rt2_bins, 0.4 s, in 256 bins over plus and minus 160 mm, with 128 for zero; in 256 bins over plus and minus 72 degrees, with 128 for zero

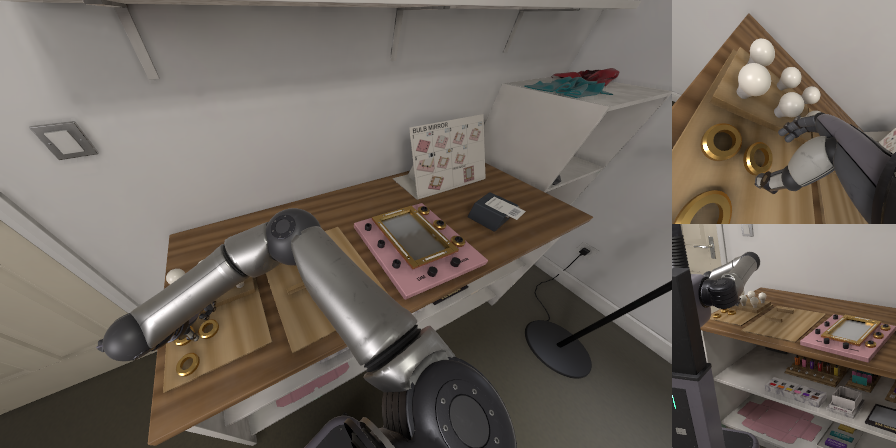R 504 42 56, 0 0 -100, 73 -68 0, 58, tips 13 4 105, 20 74 105, 5 75 105, -8 34 55. Base. Head -40 43. Camera 115 -53 600, 56 -47 -68, -64 -76 0

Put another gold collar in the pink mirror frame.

0 128 128 123 128 128 128 69 128 128 128 128 128 128 128 128 128 128 128 128 128 128 128 128 128
